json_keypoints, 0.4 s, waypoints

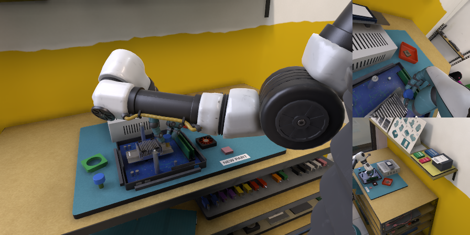R 416 -358 68, 0 -1 -100, -52 -85 1, 17, tips 15 29 124, 24 61 127, 6 61 126, -10 43 56, -22 42 51. Base. Camera 234 118 356, 28 -86 -42, -96 -27 -7
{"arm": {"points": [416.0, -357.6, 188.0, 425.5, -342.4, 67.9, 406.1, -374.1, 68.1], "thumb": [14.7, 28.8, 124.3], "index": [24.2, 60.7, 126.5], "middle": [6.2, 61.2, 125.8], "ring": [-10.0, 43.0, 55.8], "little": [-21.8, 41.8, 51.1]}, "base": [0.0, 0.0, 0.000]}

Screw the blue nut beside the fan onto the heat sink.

{"arm": {"points": [416.5, -357.0, 187.9, 431.1, -332.8, 67.7, 401.2, -381.9, 68.0], "thumb": [14.5, 17.4, 124.3], "index": [24.7, 74.8, 125.7], "middle": [6.2, 73.3, 124.9], "ring": [-10.0, 42.0, 57.8], "little": [-21.8, 41.8, 54.1]}, "base": [-0.1, 0.0, 0.000]}
